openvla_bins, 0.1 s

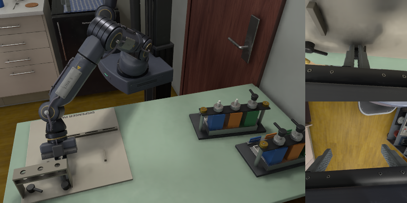R -465 -516 1407, -1 78 62, 47 55 -69, 110. L -298 251 887, 16 98 8, 95 -18 24, 7. Base. Camera 775, 1 -78 -62

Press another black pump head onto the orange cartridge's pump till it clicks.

128 128 128 128 128 128 255 128 126 126 128 128 128 0 128 128 128
